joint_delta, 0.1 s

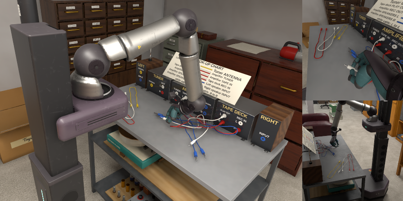R joints 17 71 -2 91 -110 -52 65, 476 16 44, -34 35 -87, 71 71 0, 0, tips 17 35 106, 19 54 108, 6 45 63, -10 43 56, -22 41 51. Torso joints 820. Base. Camera -328 -666 697, 63 63 -46, 73 -68 6

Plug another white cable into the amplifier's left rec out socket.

R501496500504501500501499t502515492i504484489m500500500r500500500l500500500 B500500500
